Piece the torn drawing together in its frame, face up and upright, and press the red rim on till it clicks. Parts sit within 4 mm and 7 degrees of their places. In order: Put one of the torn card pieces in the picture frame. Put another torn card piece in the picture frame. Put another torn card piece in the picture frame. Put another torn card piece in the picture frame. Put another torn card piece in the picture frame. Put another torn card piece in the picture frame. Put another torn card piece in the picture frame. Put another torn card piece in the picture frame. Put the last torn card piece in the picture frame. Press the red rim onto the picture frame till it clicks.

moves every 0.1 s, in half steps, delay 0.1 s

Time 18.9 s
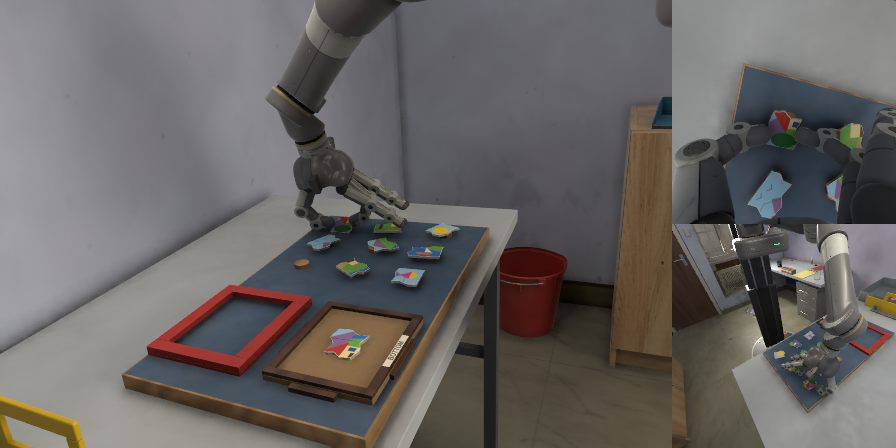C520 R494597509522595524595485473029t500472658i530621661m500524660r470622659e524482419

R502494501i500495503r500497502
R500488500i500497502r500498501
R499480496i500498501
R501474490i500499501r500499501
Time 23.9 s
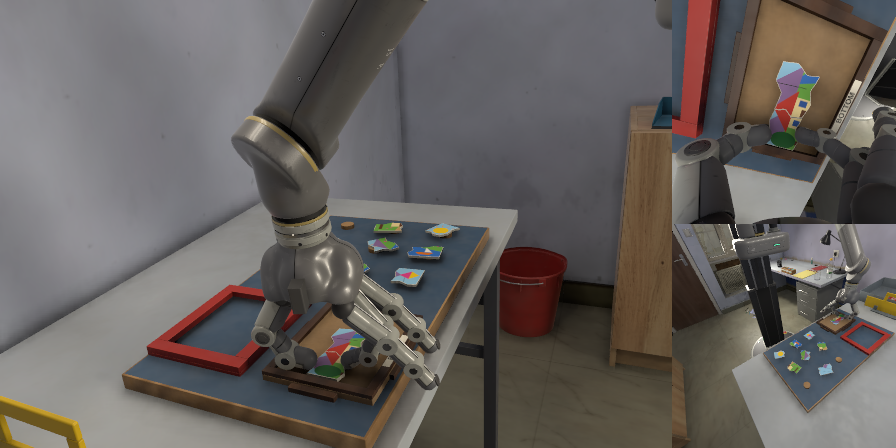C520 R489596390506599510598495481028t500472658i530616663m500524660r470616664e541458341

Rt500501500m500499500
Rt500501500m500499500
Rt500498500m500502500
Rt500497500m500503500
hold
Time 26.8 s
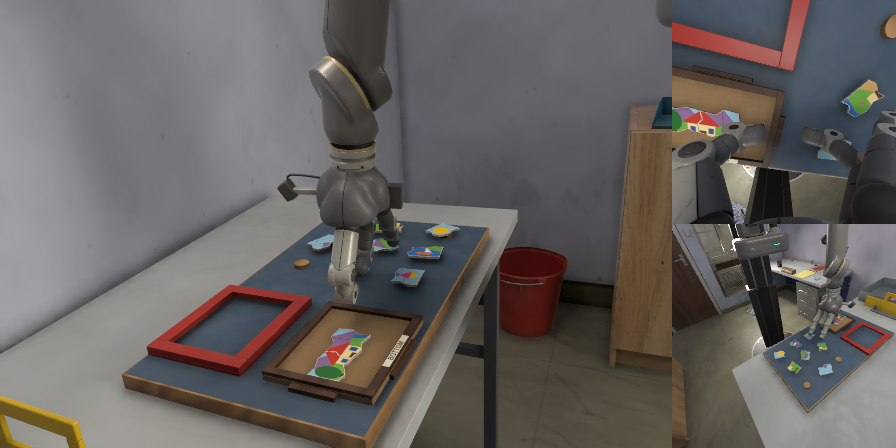C520 R499588428495600506519495598042t500466658i530623659m500532660r470624657e527427396

R522500583499406496500
R522498583501404496500
R522498581501406498500
R522500583501406498500
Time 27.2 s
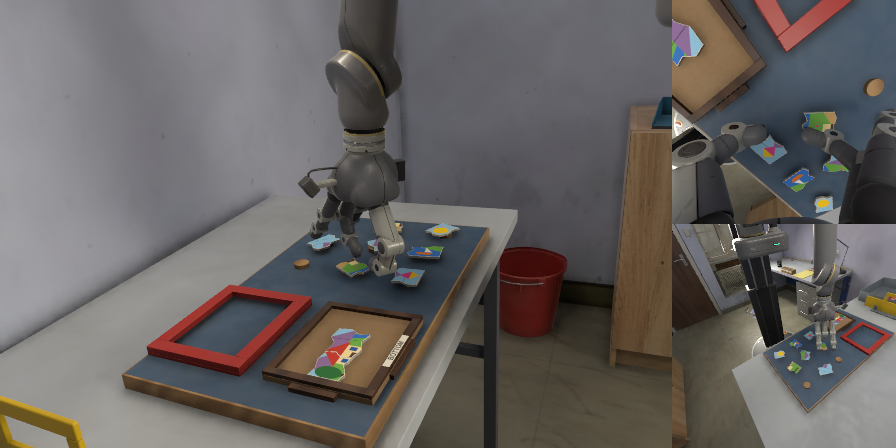C520 R503588446494600502449495586042t500466658i530623659m500532660r470624657e531425424

R522500583501406498500
R522500583502406499500
R523504579502408499500
R520508575502412499500
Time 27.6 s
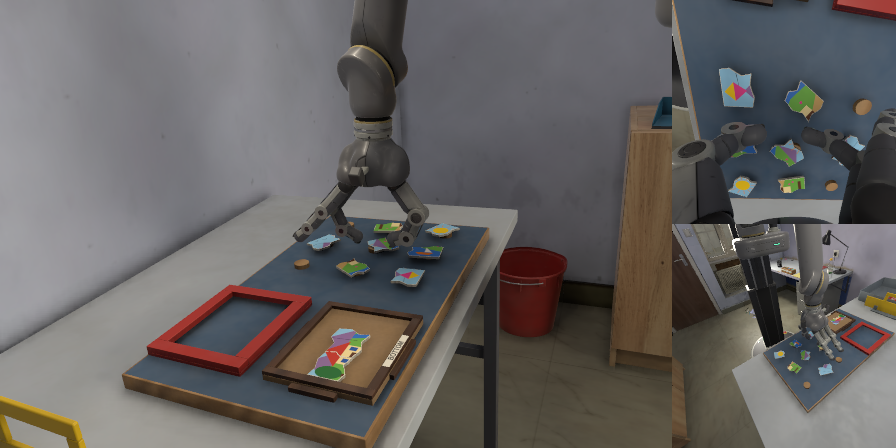C520 R508588465495600500405495530042t500466658i530623659m500532660r470624657e539425445

R517514565502426499500
R513516549502444501500
R510516532502464501500
R504512516502482501500
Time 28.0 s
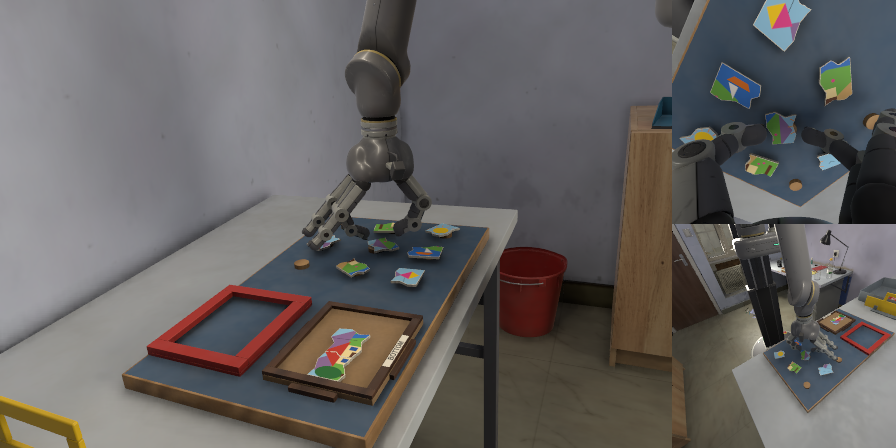C520 R511591477496600498402496479042t500466658i530623659m500532660r470624657e546430459

R501506504
R500502500
hold
hold
R500504500
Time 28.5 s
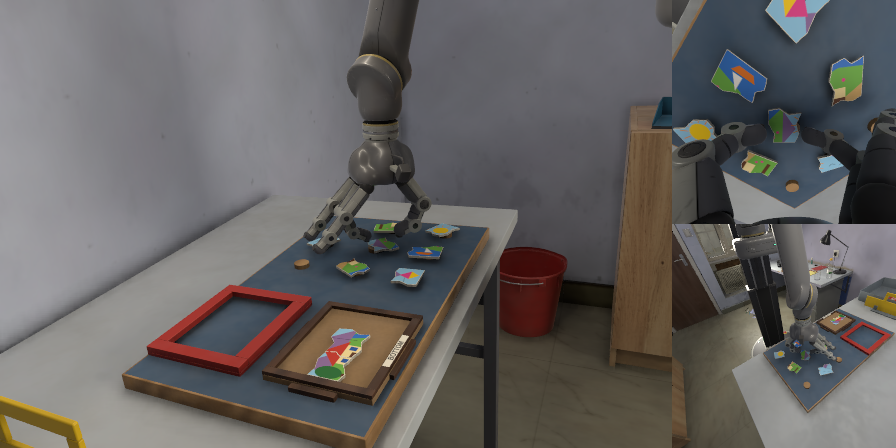C520 R512592479496600499404496474042t500466658i530623659m500532660r470624657e547432461

R500508500
R500512500
R500514500
R500514500
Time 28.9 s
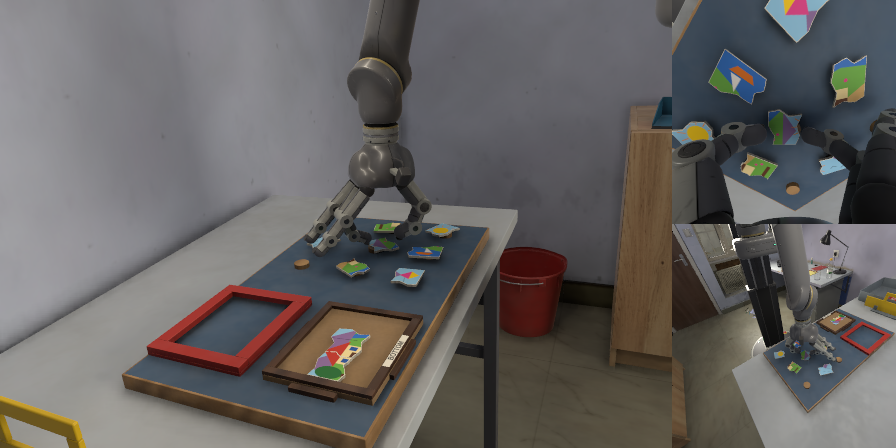C520 R512594479496600499403496474042t500466658i530623659m500532660r470624657e546433461

R500510500t500503500i500502498m500497500
Ri500501499m500498499r500498501
R500502500i500502498m500497500r500500499
Ri500502498m500498499r500499501
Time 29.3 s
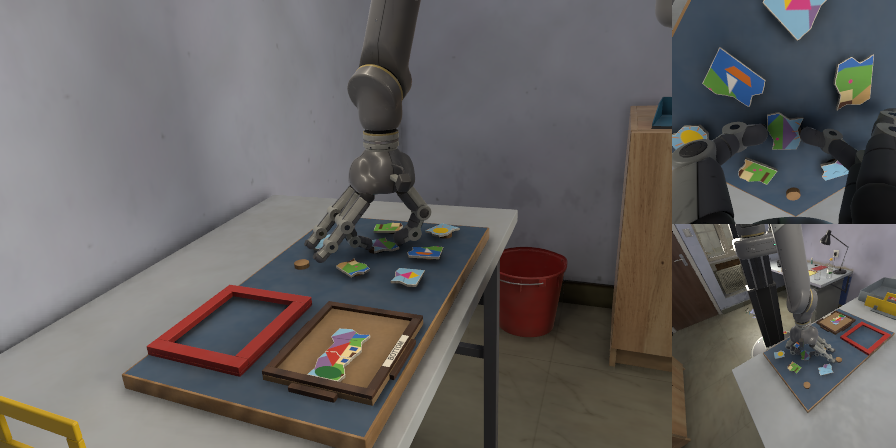C520 R512596479496600499403496474039t500468658i530622660m500530660r470624658e546435461

Rt500503500i500503497m500497500r500502499
Rt500501500i500503497m500498500r500500501
Ri500501499r500496503
Ri500504496r500500499
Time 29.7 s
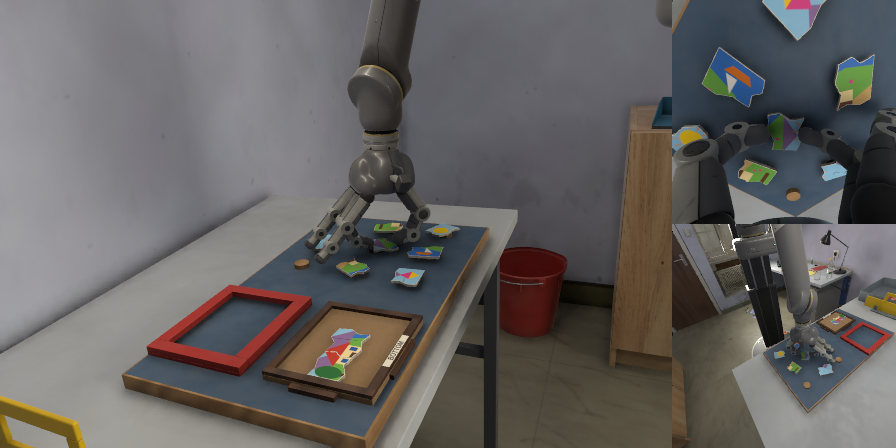C520 R512596479496600499403496474034t500470658i530621661m500528660r470624657e546435461

Ri500502498m500498500r500498501
Rt500504500i500505495m500496501r500503497
Rt500505500
Rt500501499i500505496m500498499r500501500
